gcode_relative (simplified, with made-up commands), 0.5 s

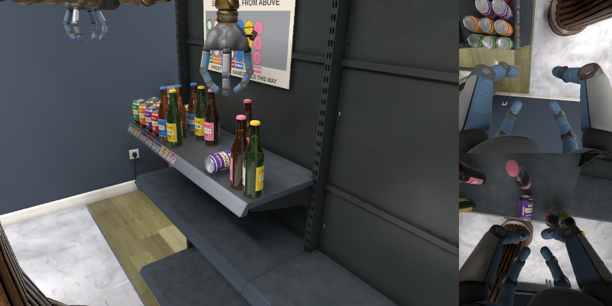R 630 -266 298, -1 1 -100, -59 -81 0, 40, tips 0 -30 178, 30 0 179, 0 30 179, -30 0 179. L 440 521 403, 0 0 -100, -63 -78 0, 100, tips 0 60 179, 59 0 179, 0 -60 179, -59 0 179. Base. Camera 62 -1096 502, 53 76 -38, 82 -57 1

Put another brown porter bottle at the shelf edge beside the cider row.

T1 G91 G1 X0.6 Y-66.3 Z-30.4 A0.2 B0.0 C-5.4 S39.6
T2 G91 G1 X0.0 Y0.0 Z0.0 A0.0 B0.0 C0.0 S99.6
